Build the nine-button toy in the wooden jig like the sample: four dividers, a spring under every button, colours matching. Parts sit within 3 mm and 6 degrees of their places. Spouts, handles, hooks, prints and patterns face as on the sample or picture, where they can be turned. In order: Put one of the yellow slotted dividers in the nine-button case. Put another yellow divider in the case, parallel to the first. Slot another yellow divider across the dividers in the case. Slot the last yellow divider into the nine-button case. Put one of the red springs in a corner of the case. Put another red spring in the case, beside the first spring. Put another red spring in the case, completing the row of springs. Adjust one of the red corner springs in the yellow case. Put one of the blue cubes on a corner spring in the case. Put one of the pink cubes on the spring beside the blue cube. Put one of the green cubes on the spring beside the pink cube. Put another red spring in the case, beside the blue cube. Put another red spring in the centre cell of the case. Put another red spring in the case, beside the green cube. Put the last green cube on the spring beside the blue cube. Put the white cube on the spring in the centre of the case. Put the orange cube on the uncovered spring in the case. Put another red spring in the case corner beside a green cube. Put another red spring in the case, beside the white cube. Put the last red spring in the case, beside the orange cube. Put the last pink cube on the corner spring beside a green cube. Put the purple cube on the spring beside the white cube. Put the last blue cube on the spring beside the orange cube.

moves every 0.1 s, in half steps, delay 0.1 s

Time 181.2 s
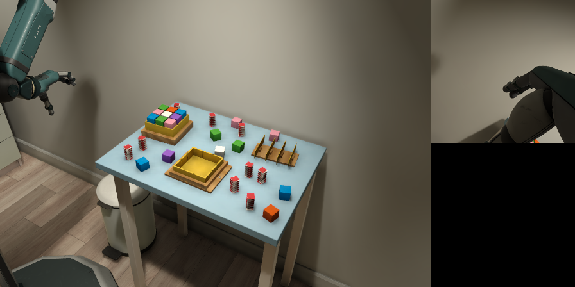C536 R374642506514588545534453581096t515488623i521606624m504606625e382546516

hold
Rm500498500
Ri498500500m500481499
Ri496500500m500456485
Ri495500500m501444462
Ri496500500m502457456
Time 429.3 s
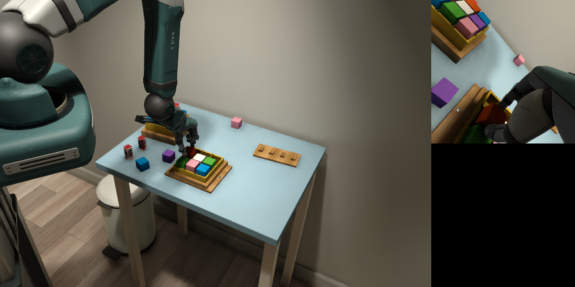C536 R476668473510599495549499587015t516525625i515567626m506543569e463527452

R500514500m500500501
R502510498
R504504499i500498500
hold
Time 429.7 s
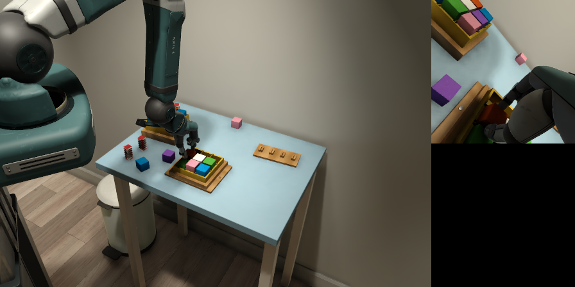C536 R477671473510599495550499587015t516525625i515567625m506543570e464530453

R500500498
R498500500
R496500501
hold
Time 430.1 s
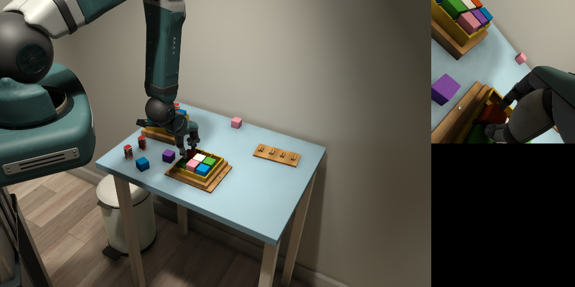C536 R477671473510599495550499587015t516525625i515568626m506543570e464530453

hold
hold
Rt500501500i500498500
Rt500499500i500499500
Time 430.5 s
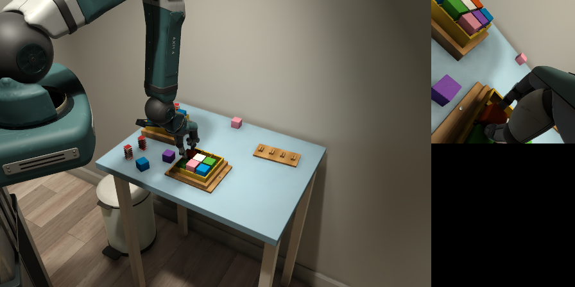C536 R476671473510599495549499587015t516525625i515568626m506543570e464530453

Rt500498500i500502500
Rt500497500i500503500
hold
hold
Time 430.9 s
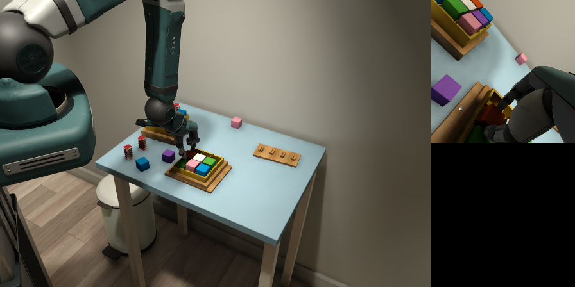C536 R476671473510599495549499587018t515523625i515570626m506543570e464530453

hold
hold
hold
R502500502
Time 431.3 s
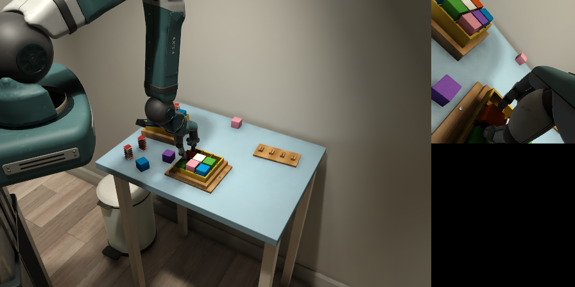C536 R476671473510599495549499587020t515522625i515571626m506543570e464530453

hold
hold
hold
hold
R500476500
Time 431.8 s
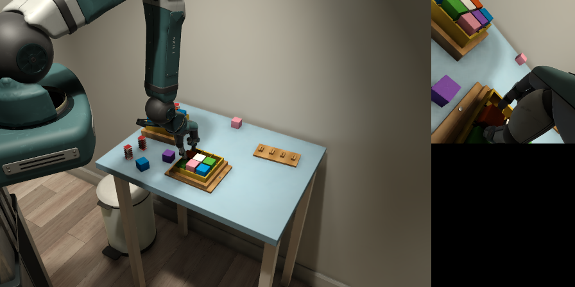C536 R477671473510599495549499587020t515522625i515571626m506543570e464530453

R496456501500498500500
R477454503498490498500t500501500
R459468509497480494500m500500502
R448486513495474491500t500502500i500499500
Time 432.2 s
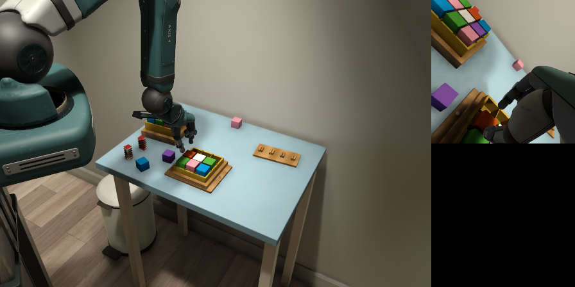C536 R474663474511599495545499589020t515522625i515571626m506543571e461523452

R442498514495470491500m500500502
R438504514493468491500m500500502
R438504514493466489500i500499499
R438504514495466489500
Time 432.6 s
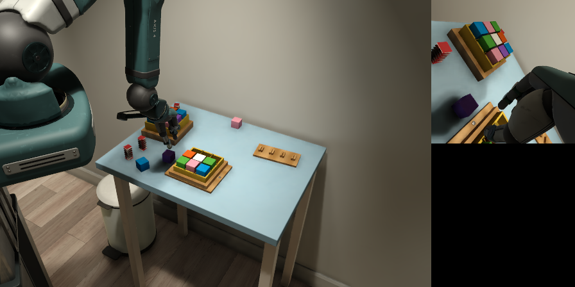C536 R462662476519598494524501597018t515524625i515570626m506543573e453522456

R438506512495466489500
R440506512495466489500
R440506512497468490500
R440506512497468490500
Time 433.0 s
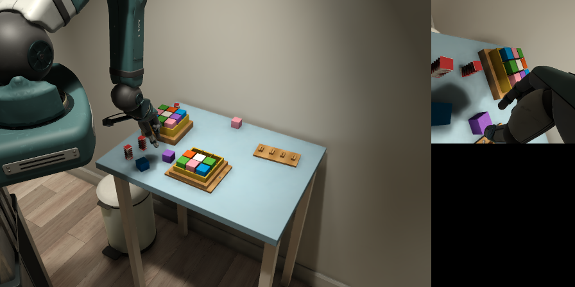C536 R450663479529596497499503600017t515524625i515570625m506543574e444523461

R440506512497466490500
R440504512497466490500
R440504512497466490500
R440506512499466490500
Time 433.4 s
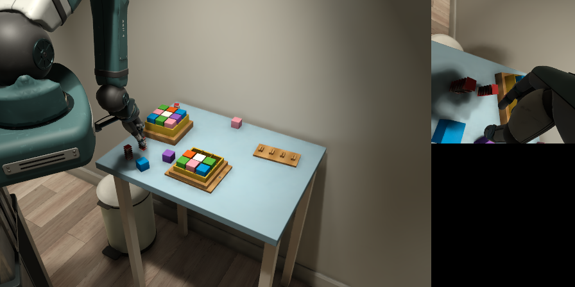C536 R438664482537593503476506597017t515524625i515570625m506543574e434525465

R440506512499468490500
R446506511499470490500
R453504508499474492500
R471502504501484496500
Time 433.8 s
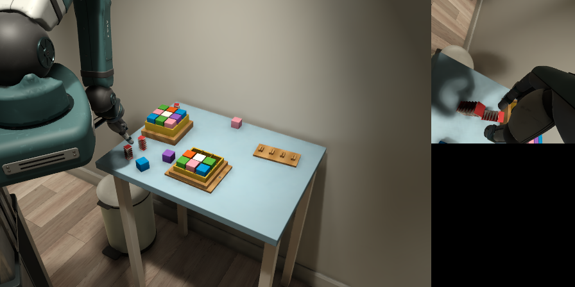C536 R427665484542590512455510589017t515524625i515570625m506543574e424526468

R488500500
hold
hold
R504512501500502500500
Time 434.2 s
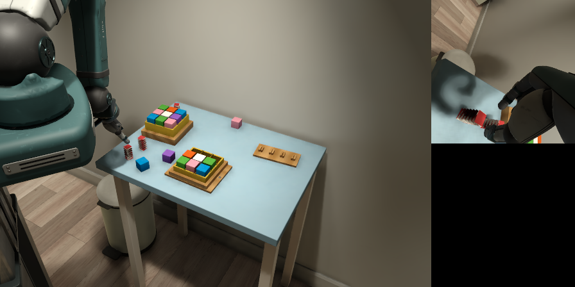C536 R425666485543589514451510586017t515524625i515570625m506543574e420527468

R508526501
R508536499
R504536501500502500500
R500530498
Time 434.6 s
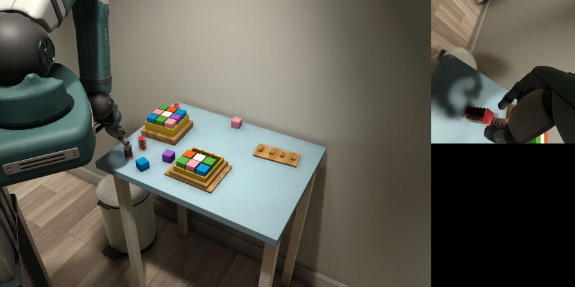C536 R426671485543589513452511587017t515524625i515570625m506543574e421532470

R500522500
R500512500
hold
hold
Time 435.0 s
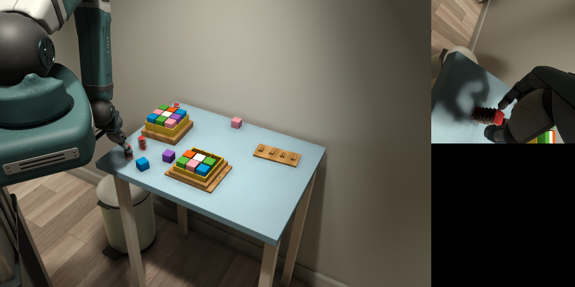C536 R426675485543589513452510587017t515524625i515570625m506543574e422537471

Rt500506500i500496500
hold
Ri500496500
Rt500505500i500496500
Rt500505500i500496500
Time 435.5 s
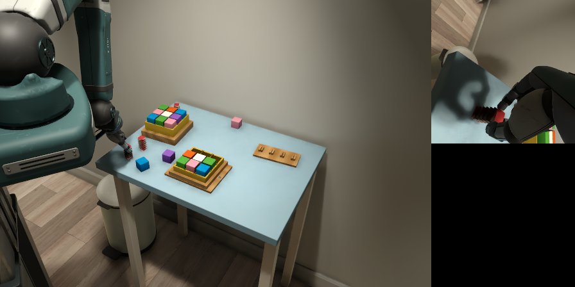C536 R426675485543589513452510587010t516529625i515566625m506543574e422537471

Rt499505500i500495500
Rt499503499i500497499
Rt500503498i501496498m500500498
Rt501506498i501493498m500500497
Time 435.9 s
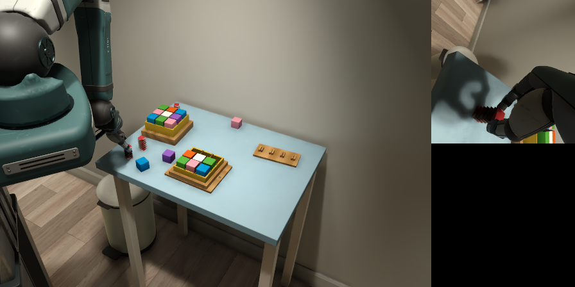C536 R426675485543589513452510587007t515532625i515565626m506543574e422537471

hold
Rm500500497
hold
hold
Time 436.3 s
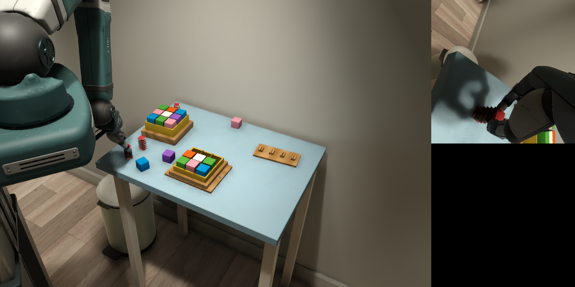C536 R426675485543589513452510587007t516532624i515564625m506543571e422537471

R500474500
R506448499498504502500
R523428495497512504500
R543420492497522508500
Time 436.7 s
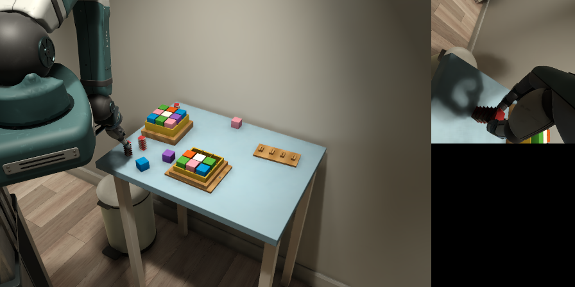C536 R426670485543590512453511588007t516532624i515564625m506543569e422531470

R566436489497530508500
R585460485497534508500
R595480482497538508500
R597492483497538508500
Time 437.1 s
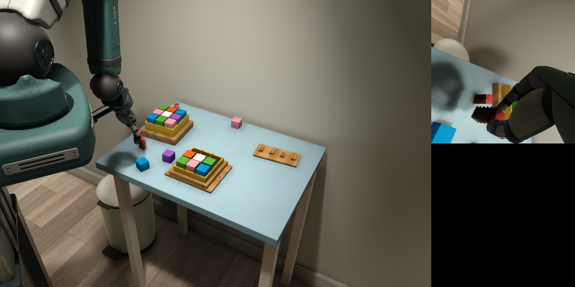C536 R438657482539592502471510595007t516532624i515564625m506543569e431516462

R599498481499538506500
R599500481499538506500
R602500479499538506500
R604500478499536506500
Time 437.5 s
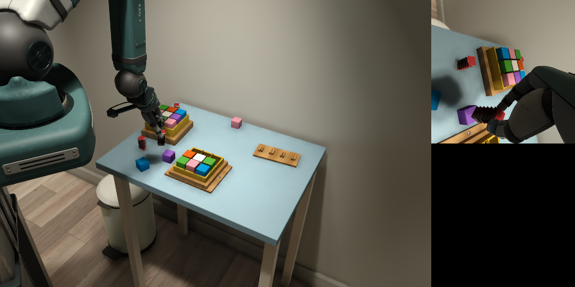C536 R458656478533594491498510599007t516532624i515564625m506543569e446514456

R606500478499536506500
R608500476499538508500
R610498474501538508500
R612500475501536506500
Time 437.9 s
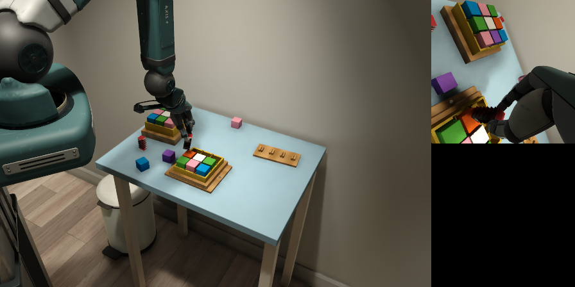C536 R479656474524596483524512596007t516532624i515564625m506543569e458514448

R614506475501536506500
R610518474501534508500
R592542478501530508500
R567564483501522506500
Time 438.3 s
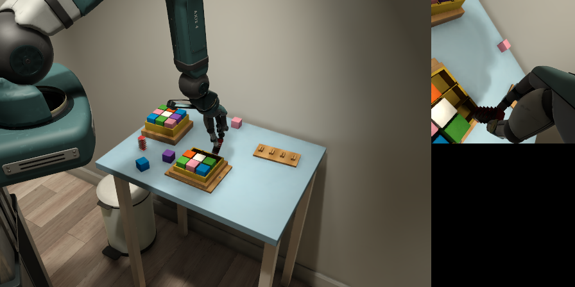C536 R502658469512597479547513587007t516532624i515564625m506543569e470517440

R536566491502512502500
R510556497502506500500
R494530503504506503500
R485506506505512507500
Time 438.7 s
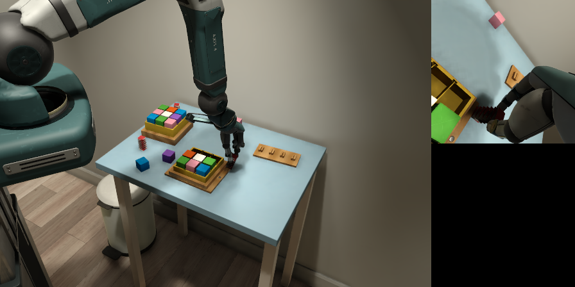C536 R510671467507597478557514581007t516532624i515564625m506543569e477529439

R485492510507518509500
R483490510509522511500
R485496508509520509500
R485502508507518507500
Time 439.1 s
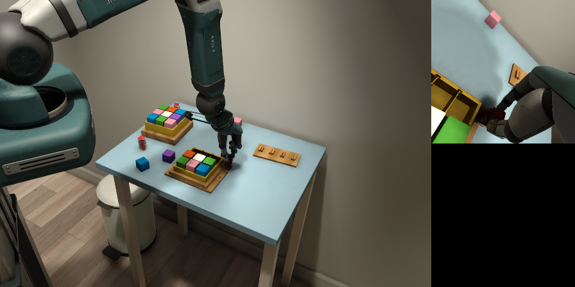C536 R507671469498599483565514575007t516532624i515564625m506543569e476529440

R487504506505510505500
R491500505502504502500
R504484497500504502500
R513468492502506500500
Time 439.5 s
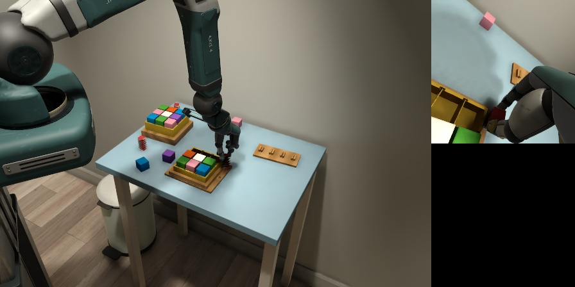C536 R504671470493599487570514570007t515532624i515564625m506543569e475529441

R493450495507502495500
R465442505509496491500
R450456512509492491500
R454476512507492493500
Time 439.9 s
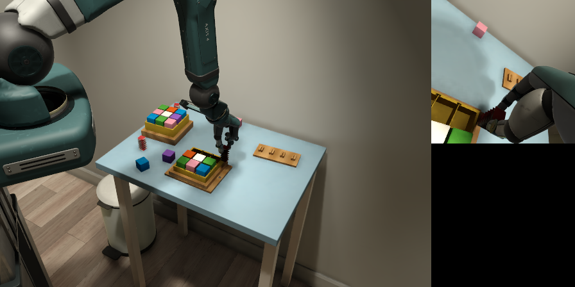C536 R503662470496600491571509569007t516532624i515564625m506543569e473521439

R473492506
hold
R498500502
hold
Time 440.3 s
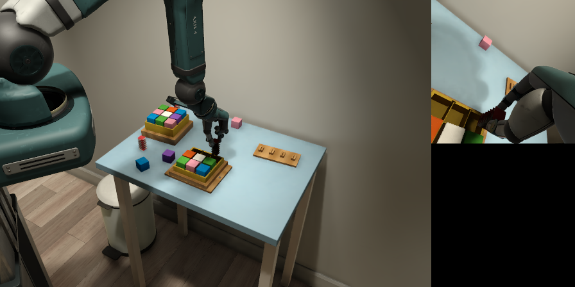C536 R497659471499600494569505572007t516532624i515564625m506543569e469518441

hold
hold
R498512500496496499500t500505499i501495499m500501499
R494524499494492499500
R494536499494492499500
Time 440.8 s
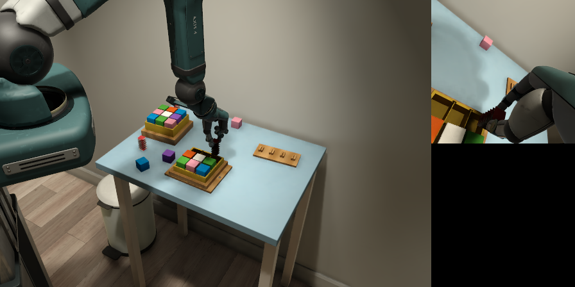C536 R496660471499600493568505573007t516532624i515564625m506543569e469518441

R498542500t500504499i500496499m500500501
R500544500
R500540500m500499502
R502532500
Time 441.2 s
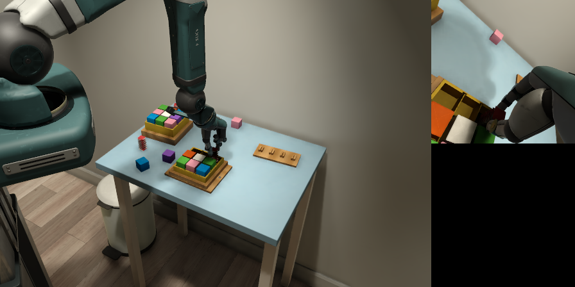C536 R496668471500600491566507575007t516532625i515564625m506544569e471526444

R502522500t500503500i500497500m500500501
R502512502t500501500i500499500m500501500
Rt500499500i500501500m500501499
Rt500497500i500503500
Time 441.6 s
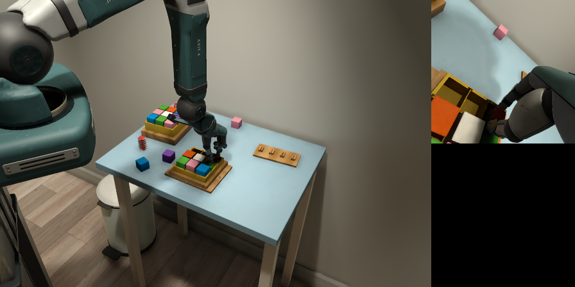C536 R496673471500600491566507575007t516531625i515564626m506544570e473531445

R500500500
Ri500503500
Ri500503500
Ri500504500
